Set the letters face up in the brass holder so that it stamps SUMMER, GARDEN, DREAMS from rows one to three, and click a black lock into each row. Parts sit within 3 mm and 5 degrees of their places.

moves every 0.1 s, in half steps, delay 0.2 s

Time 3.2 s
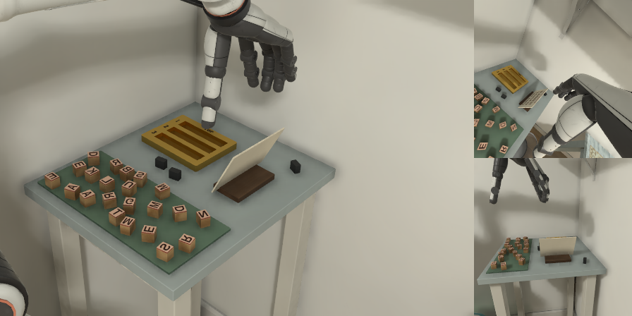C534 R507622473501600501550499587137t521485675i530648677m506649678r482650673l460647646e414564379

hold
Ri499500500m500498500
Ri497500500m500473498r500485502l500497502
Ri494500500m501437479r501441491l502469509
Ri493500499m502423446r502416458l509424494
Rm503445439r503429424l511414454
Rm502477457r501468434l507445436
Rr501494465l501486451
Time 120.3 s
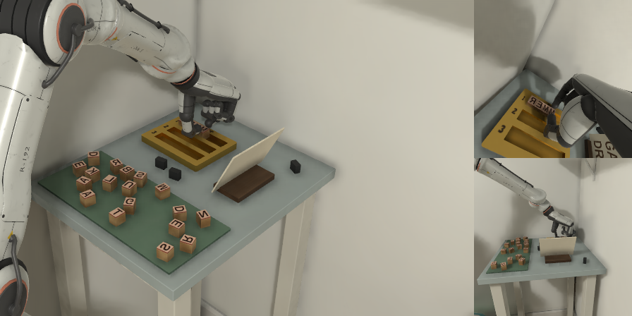C534 R493687553502600505567495574007t525547655i525586657m509564589r485561579l469560572e441579435

Rt500503498i500496498
Rt500501499i500499499
Rt500499500i500501500
Rt500499500i500502500
Rt500498500i500503500
Rm500499506r500498505l501498505
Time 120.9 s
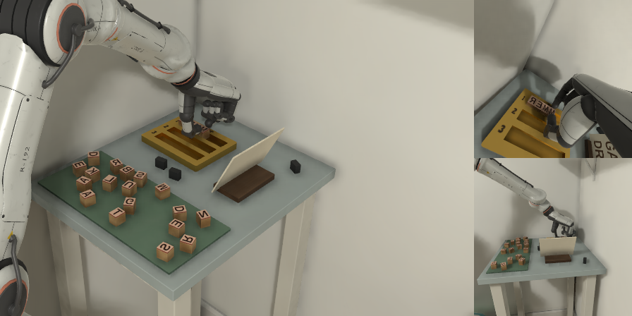C534 R493687553502600505567495574007t525547655i525586657m509564589r485561579l469560572e441579435

Rm500499508l500498504
Rm500499508r500497509l501497508
Rm500500508r500499506l500499505
Rm500499508r500500505l500500504
Ri500499500m500500503r500500503l501500502
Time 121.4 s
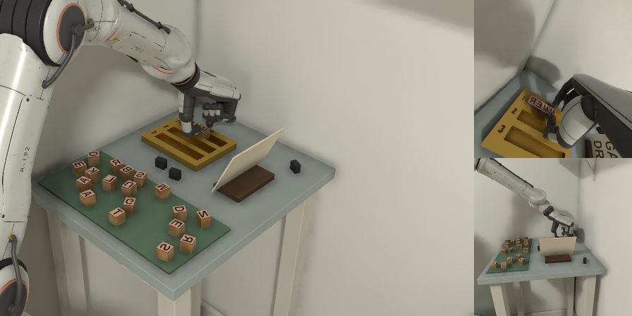C534 R493687553502600505567495574010t524545655i525589657m509563597r485559585l469557577e441579435

R499496498m500500503r500500503l501500502
R499490498m500500502l501500502
R501480497r500499502l501500502
R499468494500502500500r500499502
R494460487500504500500l501499501
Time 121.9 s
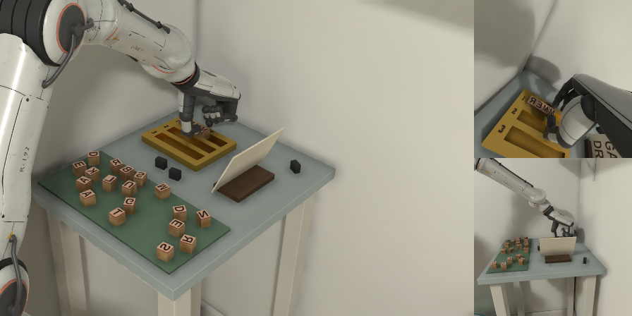C534 R493687553502600505567495574010t524544655i525589657m509562604r486558592l469557582e441579434

R482464464500510500500l500499501
R469474437503518501500
R459482420503526501500
R453486411501530502500
R450492408501532502500
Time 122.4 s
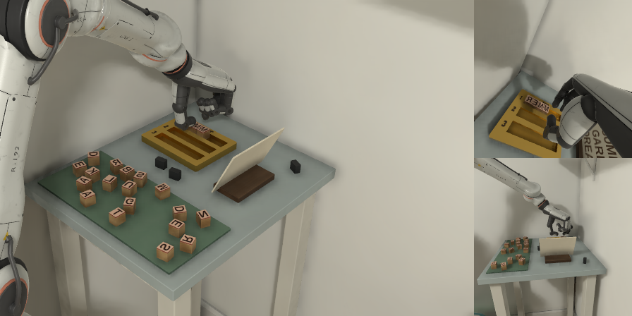C534 R490679545502600507573494568010t524544655i525588657m509562605r486557594l469555584e437573426

R451494410501534502500
R451496410499536503500
R449498411499540503500
R449500416501542502500
R450502419501544502500
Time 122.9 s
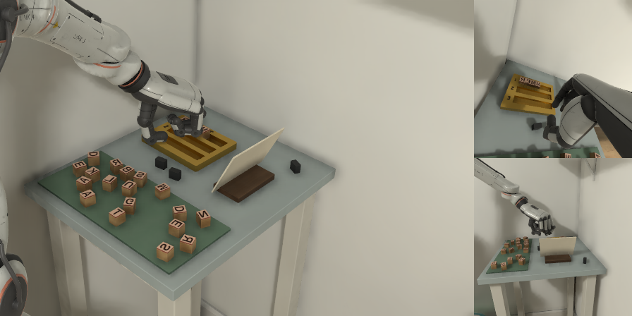C534 R476676521503600509590493542010t524544655i525588657m509562605r486557594l469555584e428565408

R451504426501548502500
R453508435501550502500
R460512450501546502500
R469516466499540503500
R479520479498530501500
